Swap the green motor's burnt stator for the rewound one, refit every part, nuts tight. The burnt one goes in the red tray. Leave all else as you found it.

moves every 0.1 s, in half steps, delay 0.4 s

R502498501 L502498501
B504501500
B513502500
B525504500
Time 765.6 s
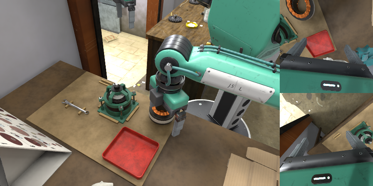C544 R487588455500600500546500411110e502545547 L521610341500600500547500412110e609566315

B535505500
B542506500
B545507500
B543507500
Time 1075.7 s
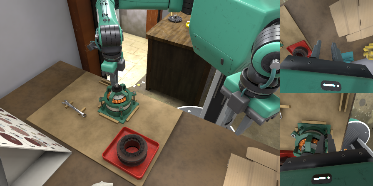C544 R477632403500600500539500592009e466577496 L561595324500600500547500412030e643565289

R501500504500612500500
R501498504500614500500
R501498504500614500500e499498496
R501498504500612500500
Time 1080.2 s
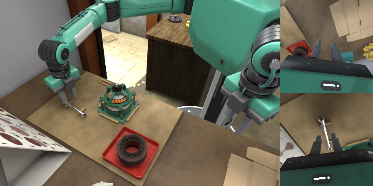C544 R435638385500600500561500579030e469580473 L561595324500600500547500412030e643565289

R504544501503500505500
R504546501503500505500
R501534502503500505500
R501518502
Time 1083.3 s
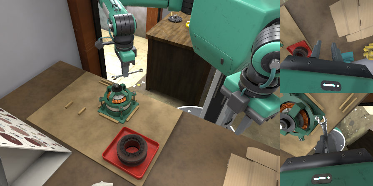C544 R494627412500600500454500589010e466575499 L561595324500600500547500412030e643565289

R508502494
hold
hold
R499500502
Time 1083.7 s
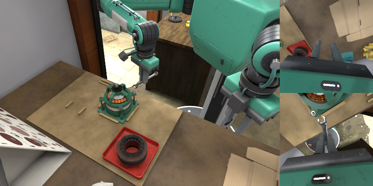C544 R509631405500600501432500573010e466578487 L561595324500600500547500412030e642565289

R496500501500498500500
R494502500500496500500
R492502498
R495502496498498501500
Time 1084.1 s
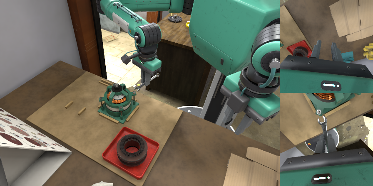C544 R509631404500600500432500573010e466578487 L561595324500600500547500412030e642565289

R495502494
R495500494500500500500
R495498494
R495500494
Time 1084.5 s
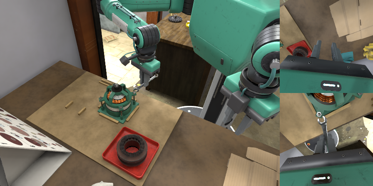C544 R508632403500600500430500572010e466578487 L561595324500600500547500412030e642565289

R497500497
hold
hold
R508500494500524500500e502496486
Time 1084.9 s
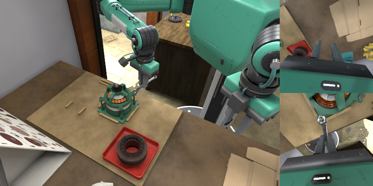C544 R507632402500600500430500571010e466578486 L561595324500600500547500412030e643565289

R514500488500546500500e502492480
R513498483500554500500e503496476
R513498479500558500500
R511498476500560500500
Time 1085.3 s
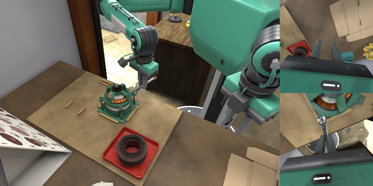C544 R507632401500600500432500573010e466578484 L561595324500600500547500412030e642565289

R508500475500560500500
R504500474499562502500
R500500473499562502500
R497498474498560499500
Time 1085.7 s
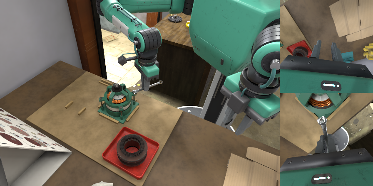C544 R510632397500600500467500594010e467578479 L561595324500600500547500412030e642566289

R494500473498560501500
R491500474498560501500
R488498478498556501500
R490498486498536501500
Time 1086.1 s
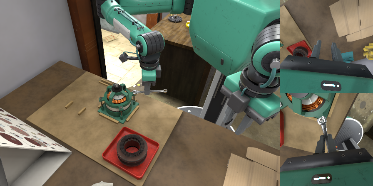C544 R511632391500600501511499599010e469578473 L561595324500600500547500412030e642566289

hold
hold
hold
R497500503499494502500e500492500
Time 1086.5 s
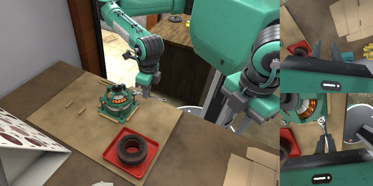C544 R510632387500600501545499589010e469579471 L561595324500600500547500412030e642566289

R500498506499484502500
R509486505
R514470502498498499500
R505448497498516499500
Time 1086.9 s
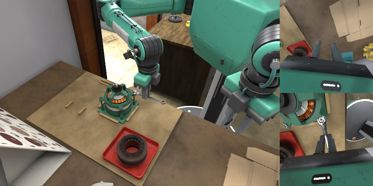C544 R510632386500600500549500587010e469579470 L561595324500600500547500412030e642566289

R487434494500532500500
R461430484500542500500
R441438476500548500500
R424452469500552500500
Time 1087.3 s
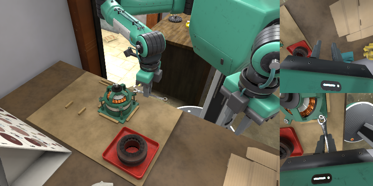C544 R511626386500600500548500587010e469575470 L561595324500600500547500412030e642565289

R417472464500552500500e505478489
R413488463499550502500
R410502464499550502500
R412520465499552502500
